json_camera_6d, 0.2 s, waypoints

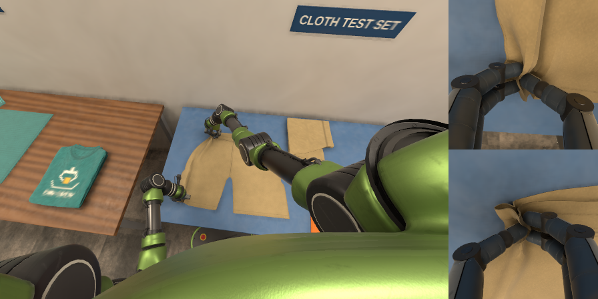R -68 -88 1063, 0 47 88, 99 11 -5, 0, tips 0 -4 140, 12 8 144, -12 8 144. L -221 251 883, 0 47 88, 99 10 -5, 0, tips 0 4 140, 12 -8 144, -12 -9 144. Base. Head -15 62. Camera 1714, 0 -47 -88
{"right": {"position": [-0.068, -0.088, 1.063], "rotation": [0.119, -0.877, 0.466, 0.993, 0.106, -0.054], "gripper": 0.000, "thumb": [0.000, -0.004, 0.140], "index": [0.012, 0.008, 0.144], "middle": [-0.012, 0.008, 0.144]}, "left": {"position": [-0.221, 0.251, 0.883], "rotation": [0.117, -0.876, 0.467, 0.993, 0.104, -0.053], "gripper": 0.000, "thumb": [0.000, 0.004, 0.140], "index": [0.012, -0.008, 0.144], "middle": [-0.012, -0.009, 0.144]}, "base": [0.000, 0.000, 0.000], "head": [-0.262, 1.081]}

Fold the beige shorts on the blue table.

{"right": {"position": [-0.067, -0.089, 1.061], "rotation": [0.118, -0.876, 0.467, 0.993, 0.105, -0.054], "gripper": 0.000, "thumb": [0.000, 0.013, 0.130], "index": [0.012, -0.010, 0.135], "middle": [-0.012, -0.010, 0.135]}, "left": {"position": [-0.218, 0.245, 0.870], "rotation": [0.126, -0.876, 0.466, 0.992, 0.112, -0.057], "gripper": 0.000, "thumb": [0.000, -0.013, 0.130], "index": [0.012, 0.009, 0.135], "middle": [-0.012, 0.009, 0.136]}, "base": [0.000, 0.000, 0.000], "head": [-0.262, 1.081]}
